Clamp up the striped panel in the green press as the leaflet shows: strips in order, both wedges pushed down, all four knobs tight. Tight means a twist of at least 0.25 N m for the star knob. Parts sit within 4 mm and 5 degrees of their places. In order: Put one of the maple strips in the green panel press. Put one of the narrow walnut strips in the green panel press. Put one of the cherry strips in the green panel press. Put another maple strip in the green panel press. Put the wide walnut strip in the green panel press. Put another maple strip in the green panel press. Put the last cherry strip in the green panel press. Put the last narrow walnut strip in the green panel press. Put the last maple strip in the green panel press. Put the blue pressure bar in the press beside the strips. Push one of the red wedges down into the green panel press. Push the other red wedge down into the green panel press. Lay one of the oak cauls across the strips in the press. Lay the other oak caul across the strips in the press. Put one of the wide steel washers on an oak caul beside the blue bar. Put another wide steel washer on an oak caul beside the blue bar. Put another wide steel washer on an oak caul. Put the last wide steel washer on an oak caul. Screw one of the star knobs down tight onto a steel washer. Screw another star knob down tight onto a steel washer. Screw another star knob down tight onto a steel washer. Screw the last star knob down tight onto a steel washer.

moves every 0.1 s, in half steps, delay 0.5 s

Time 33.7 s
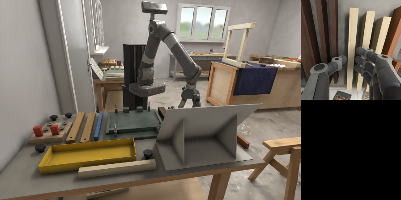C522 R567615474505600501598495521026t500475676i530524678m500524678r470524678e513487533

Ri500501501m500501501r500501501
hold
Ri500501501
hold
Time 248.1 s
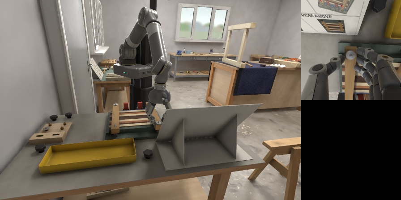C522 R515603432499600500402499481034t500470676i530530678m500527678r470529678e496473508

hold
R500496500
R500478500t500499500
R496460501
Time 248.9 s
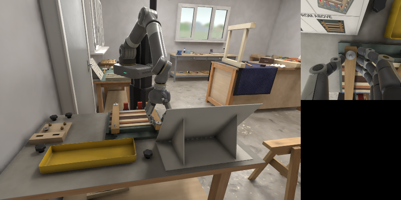C522 R515601432499600500402499481033t500471676i530527678m500527678r470527678e496472509

R391500504
R388502503
R388502501
R388502501
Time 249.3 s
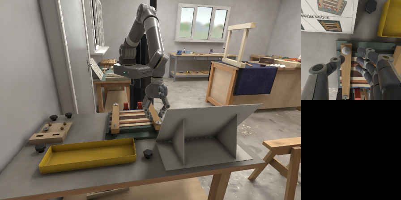C522 R506595432498600500402498481034t500470676i530527678m500527678r470527678e491468511

R387502502
R386502505
R388502503
R388502501
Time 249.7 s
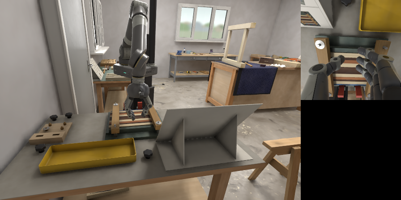C522 R478595432499600500402499481034t500470676i530527678m500527678r470528678e480464509

R387502502
R387502502
R388502503
R388502503
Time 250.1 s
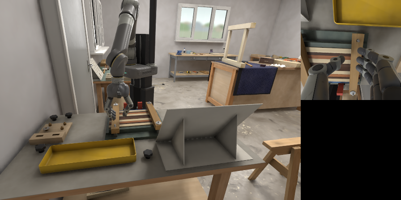C522 R456596433499600500402499481034t500470676i530527678m500527678r470528678e467462507

R388502501
R388502501
R387502502
R387502502
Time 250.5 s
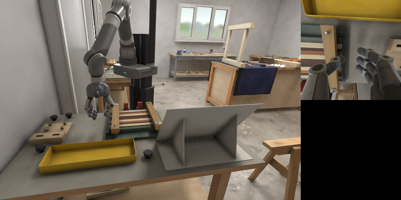C522 R430596433499600500402499481034t500470676i530527678m500527678r470528678e455464505

R387502502
R388502503
R387502502
R389502502
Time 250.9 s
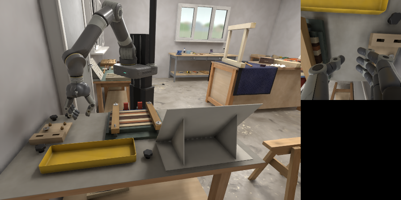C522 R402597433499600501402499481034t500470676i530527678m500527678r470528678e442467503

R397506501
R411514502
R442526501
R472536501
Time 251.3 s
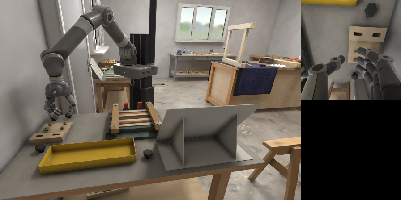C522 R376597434499600501402499481034t500470676i530527678m500527678r470528678e428474501

R492528500
R497516500
hold
R497502500i500501500
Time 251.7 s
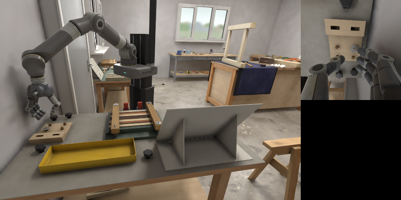C522 R360602434499600501402499481034t500470676i530527678m500527678r470528678e416484500

R497500500
Rm500501500
hold
hold
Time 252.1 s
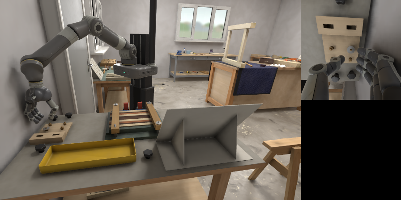C522 R359605434498600500402498481034t500470676i530527678m500527678r470527678e415487499

R499522501500500497500
R500544500
R499552499i500501500
R499544499
R496534501
R496528501i500501500
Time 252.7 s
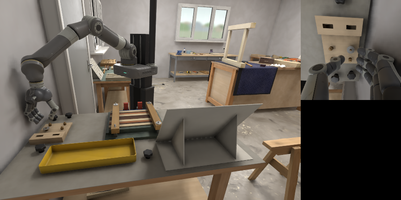C522 R359607434498600500402498481034t500470676i530527678m500527678r470528678e415487499

R496514501
hold
R496500501
hold
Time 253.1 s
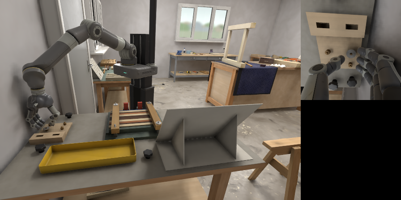C522 R359616434498600501402498481034t500470676i530527678m500528678r470528678e413494497

Rt500505500i500496500m500496500r500496500
Ri500495500m500495500r500495500
R496500501500500497500t500506500i500495500m500495500r500495500
Rt500506500i500495500m500495500r500495500
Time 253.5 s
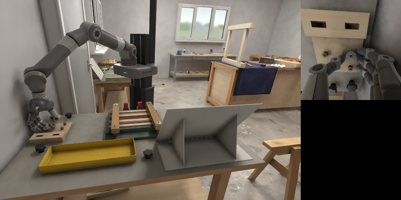C522 R359619434498600500402498481034t500470676i530527678m500527678r470528678e413495496

Rt500506500i500495500m500495500r500495500
Rt500500499i500495500m500495500r500495500
R500500500t500499499i500495500m500500499r500495500
Ri500495500m500500499r500495500
Ri500495500r500495500
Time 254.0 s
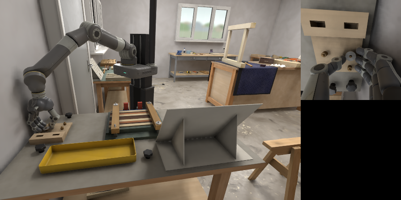C522 R359619434498600500402499481024t500475676i530522678m500522678r470522678e412495497

Ri500500499r500495500
Ri500501499r500495500
Ri500498500r500499500
Rt500504499i500495500m500499500r500499499
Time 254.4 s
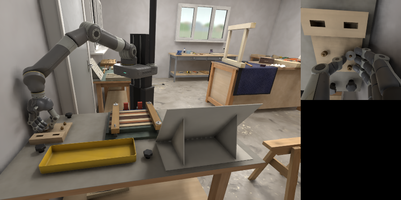C522 R358619434499600500402499481023t500475676i530516678m500520678r470516678e412495497

Ri500495499
Rt500504499m500498500r500498499
hold
hold
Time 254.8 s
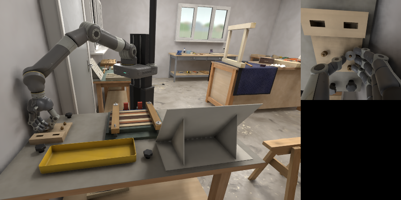C522 R358619434499600500402499481023t500474676i530516678m500520678r470512679e412495497

R500490500t500503499i500497499
R503480500i500498499m500499499
R510470499
R521468497t500502499i500497499
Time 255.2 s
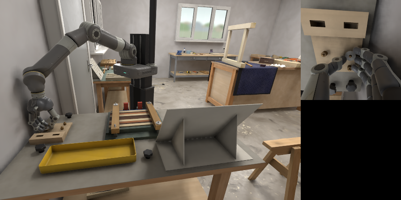C522 R359619434499600500402499481021t500475676i530514678m500520678r470513678e412495497

R550470493m500499500
R583474491
R606474486
R614474484
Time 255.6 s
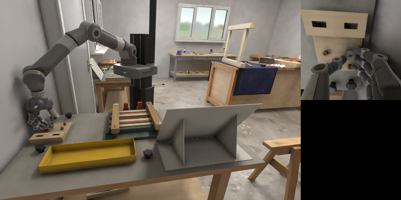C522 R359616434499600500402499481021t500475676i530515678m500520678r470511678e413492497

R616474486
R616474486
R616472486
R614472484
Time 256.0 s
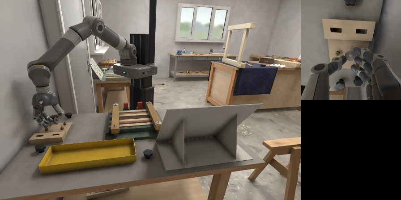C522 R376609431499600500402499481022t500475675i530515678m500520678r470511678e424482498

R614474484
R616476486
R616474486
R616474486
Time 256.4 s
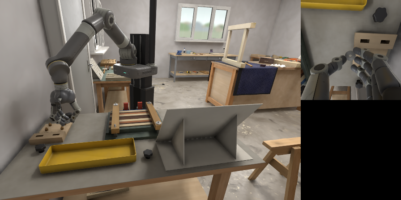C522 R399603429499600500402499481022t500475675i530515678m500520678r470511678e439474499

R616472486
R610474485
R589480488
R560486492
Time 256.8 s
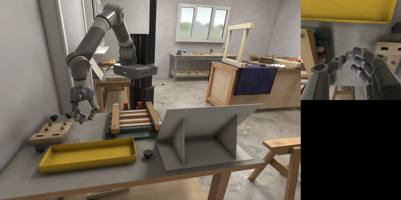C522 R425598425499600500402499481022t500475675i530515678m500520678r470511678e453469501

R534492496
R519494497
R509496498
R503500500
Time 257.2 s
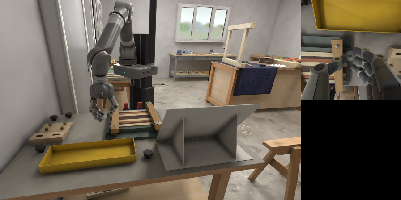C522 R452591422499600500402499481022t500475675i530515678m500520678r470511678e465467503

hold
hold
hold
hold
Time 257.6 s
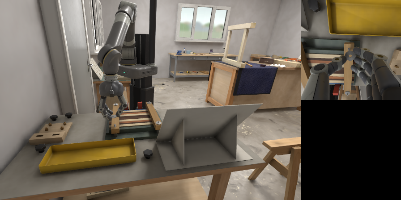C522 R457590421499600500402499481022t500475675i530515678m500520678r470511678e467467503

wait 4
R501524501
R503550500
R503552500
R500536500
R500524503
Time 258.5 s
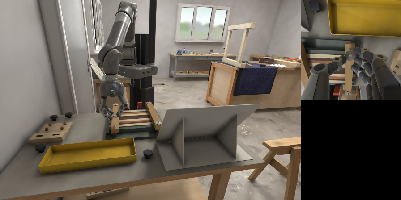C522 R458590421499600500402499481022t500475675i530515678m500520678r470511678e467467503

R500516503
R500508500
hold
hold
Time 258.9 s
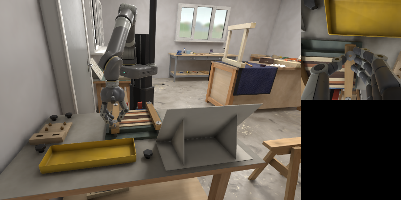C522 R458600421499600501402499481022t500475675i530515678m500520678r470511678e468471500

Rt500501500i500499500
Rt500501500i500500501m500500501
Rt500498500i500502500m500502500r500502500
Rt500497500i500503500m500503500r500503500
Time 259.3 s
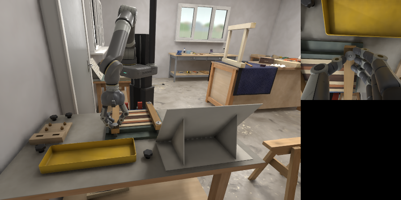C522 R458602422499600500402499481022t500475675i530514678m500520678r470511678e468472499

Rt500496500i500505500m500504500r500505500
Rt500494500i500512500m500505500r500511500
Rt500496500i500515501m500504500r500513501
Rt500499500i500514501
Rt500502500i500504500r500507500
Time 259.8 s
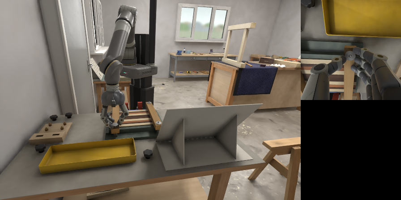C522 R458602422499600500402499481024t500474676i530515678m500521678r470512678e468472499

Ri500499500r500503500
Ri500497500r500501500
hold
hold
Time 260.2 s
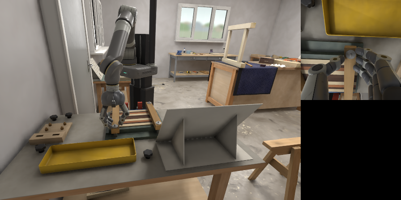C522 R458602422499600500402499481034t500469676i530527678m500526678r470523678e468472499

R500478500t500496500i500504500m500505500r500504500
R497458503500498500500t500493500i500507500m500508500r500507500
R482464513499492501500
R463484525500486500500r500504500
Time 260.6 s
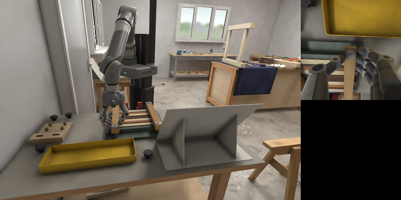C522 R458602421499600500402499481033t500471676i530528678m500527678r470527678e468472499

R435500539501476501500t500498500
R412510552501468501500
R403510559500466500500
R399510561500464500500
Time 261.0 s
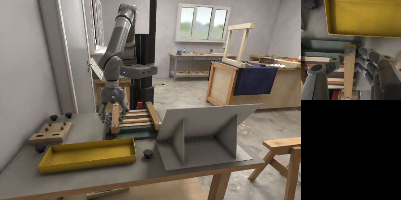C522 R456596423499600499402498478044t500465676i530533678m500533678r470533678e467468502

R400512559500464500500
R402512561500464500500
R402512561500464500500
R402512561500464500500
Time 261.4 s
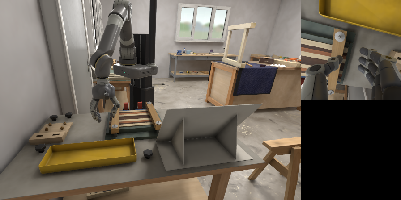C522 R439597433498600499410498457048t500464676i530534678m500534678r470534678e456463506

R402512561501464501500
R400512559501464501500
R400512559500464500500
R402512561500464500500
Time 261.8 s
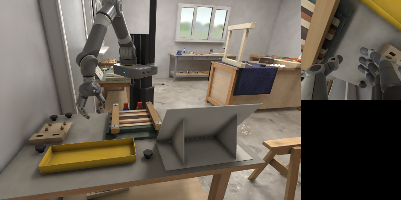C522 R414600448498600498428498430048t500464676i530534678m500534678r470534678e441459511

R402512561500464500500
R405510558500466500500
R424508547500472500500
R449506532500480500500
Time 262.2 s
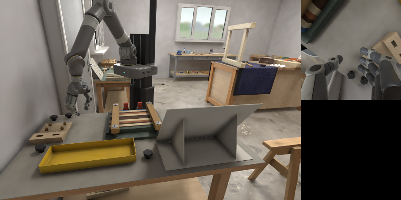C522 R394603460498600498448497415048t500464676i530534678m500534678r470534678e425458517

R471504518500490500500
R484502509500496500500
hold
R499500501
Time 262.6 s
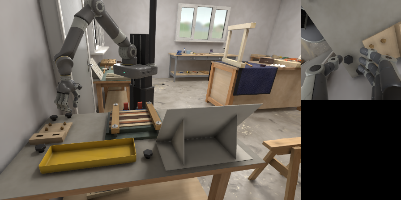C522 R374605472499600497472497404048t500464676i530534678m500534678r470534678e411460525

hold
hold
R501522501
R501544501500504503500
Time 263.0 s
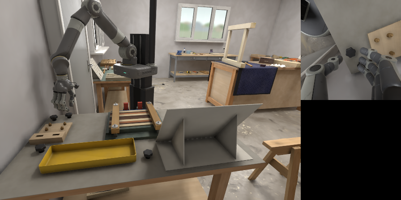C522 R369606475500600497477497403048t500464676i530534678m500534678r470534678e407460527

R500550500
R500542500
R500534500
R500526500
R500514500
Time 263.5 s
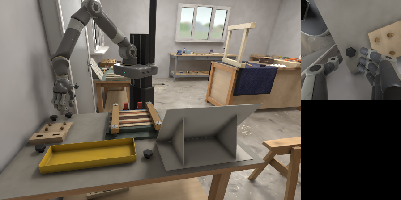C522 R369609475499600497476497403048t500464676i530534678m500534678r470534678e406463524

hold
hold
hold
Rt500504500i500495500m500495500r500495500
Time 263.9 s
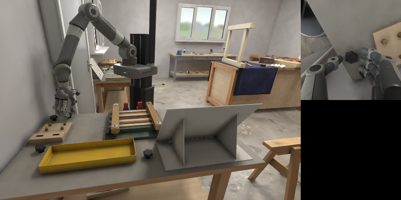C522 R369619475499600498475497403048t500464676i530534678m500535678r470534678e404468521

Rt500505500
Rt500505500i500495500m500494500r500495500
Rt500505500i500495500m500494500r500495500
Rt500501500i500499500m500499500r500499500
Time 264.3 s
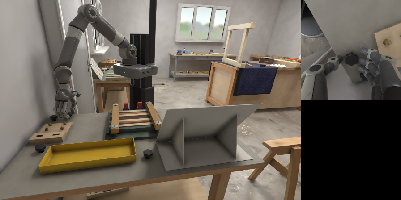C522 R369620475498600497475497403047t500464676i530534678m500534678r470534678e404468521

Rt500507498i500496499m500496499r500496499
Rt500516495i500493498m500492497r500493498
Rt500520493i500490497m500488496r500490497
Rt500515495i500493498r500493498
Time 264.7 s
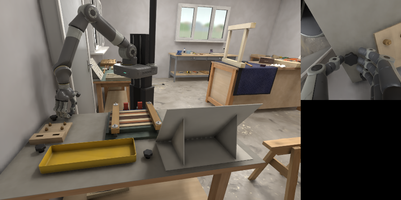C522 R369620475498600497475497403036t500469676i530528678m500528679r470528678e404468521

Rt500511497i500496499m500486497r500496499
Rt500507498i500499500m500486497r500500501
Rt500504499i500502501m500487497r500502501
Rt500502500i500503501m500489498r500503501
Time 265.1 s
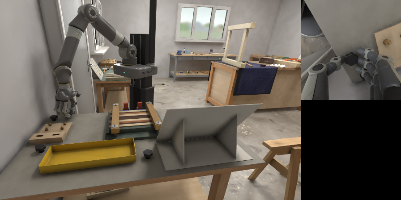C522 R369620475498600497475497403033t500476674i530520676m500532679r470520676e404468521

R500494500t500500501i500505501m500490498r500504501
R500466500t500499500i500504501m500492498r500504501
R503436500i500503501
R518422502t500501500i500502501m500494499r500502501
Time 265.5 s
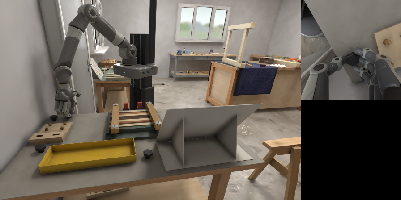C522 R369620475498600497475497403033t500476674i530518676m500532679r470519676e404468521

R539428505501496499500m500493498
R569450505501494499500t500506499i500499500m500492498r500499500
R593472508500492500500
R606482510500490500500m500494499
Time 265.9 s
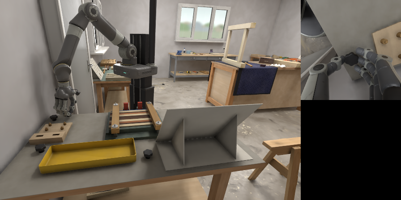C522 R370610475498600497475497403035t500471676i530523677m500529678r470523677e406463524

R608484511501490499500t500504499
R608486511501490499500t500503499i500501500m500494499r500501500
R610486512500490500500t500502499m500495499
R610484512500490500500t500501499
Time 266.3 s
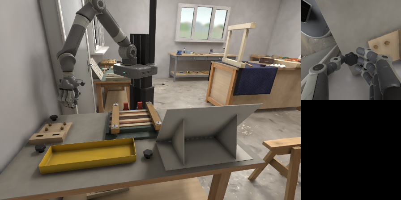C522 R384600477498600497479496402034t500471676i530523677m500528678r470523678e417453529

R608484513501490499500i500501500r500501500
R608486513501490499500t500503499m500494498
R610486512501490499500t500505499i500499500m500493498r500499500
R610484515501490499500t500508498i500498499m500492498r500498499
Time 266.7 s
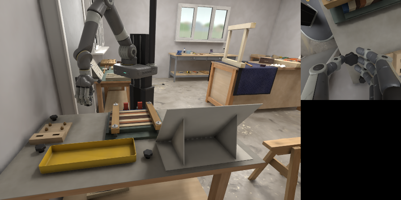C522 R409597479498600497487496401034t500471676i530523677m500529679r470523678e430446532

R609484518500490500500i500497499r500497499
R609484521500490500500i500498500
R609486523501490499500t500506498m500493498r500499500
R608486525500490497500t500505499i500501501r500501501
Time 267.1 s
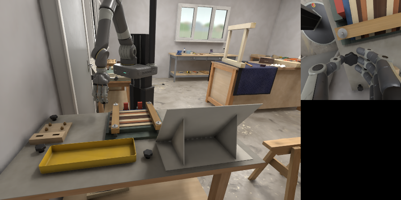C522 R433594482498600497495497400034t500471676i530524677m500528678r470524678e442441536

R606486526500490497500t500504499m500494498
R606486529500490500500t500503499
R604486530500490500500t500502500i500501500m500494499r500501500
R604486533501492499500i500502500m500495499
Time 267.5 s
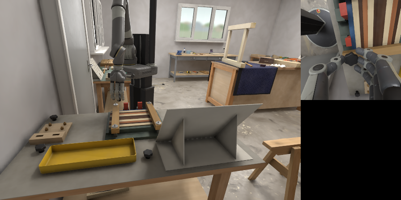C522 R458590487498600497503497400034t500472676i530522677m500529679r470522677e453438542

R600486534500492497500t500502500r500501500
R578488527500492497500r500501500
R553492520501494499500t500502499
R531496510
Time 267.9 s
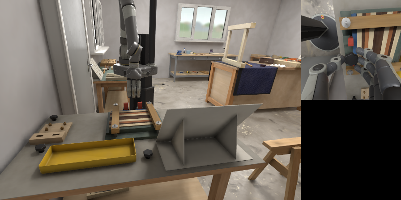C522 R482587493498600496510496401034t500471676i530523678m500529678r470523678e461436547

R515498505
R507500502t500504499i500499500m500494499
Rt500506499m500493499r500499500
R500500500i500498499
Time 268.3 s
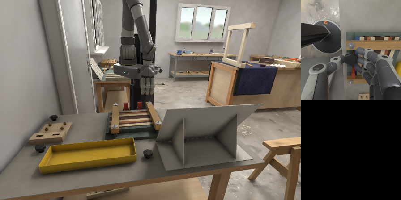C522 R499584500498600496516497401035t500471676i530524678m500529678r470524678e466436549

Rm500493498
Rt500504499i500499500m500494498
Rt500502499i500501501
Ri500502501m500495499r500501500
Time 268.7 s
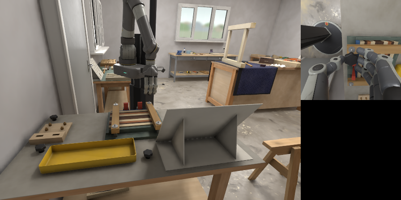C522 R502584500499600497516497401034t500471676i530524678m500528679r470524678e466436549

Rt500501499
Rm500496499
Rt500503500m500494499
Rt500506499i500499500r500499500
